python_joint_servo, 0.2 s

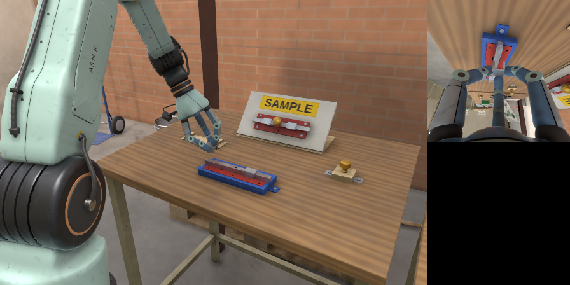R joints -16 20 105 -35 56 64, 450 19 89, 5 -45 -89, 90 -37 23, 14, tips 0 -19 146, 14 10 146, -7 4 142. Torso joints 238. Base. Camera -238 -373 456, 79 44 -42, 47 -88 -5
arm.servo_j([-0.284, 0.353, 1.834, -0.619, 0.985, 1.120])
arm.gripper.move(0.014)
arm.move_thumb(0.000, -0.019, 0.146)
arm.move_index(0.014, 0.010, 0.146)
arm.move_middle(-0.007, 0.004, 0.142)
torso.move(0.238)
base.move(0.000, 0.000, 0.000)

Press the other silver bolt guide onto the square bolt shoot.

arm.servo_j([-0.222, 0.383, 1.801, -0.573, 1.023, 1.196])
arm.gripper.move(0.000)
arm.move_thumb(0.000, -0.012, 0.143)
arm.move_index(0.007, 0.000, 0.141)
arm.move_middle(-0.008, 0.005, 0.142)
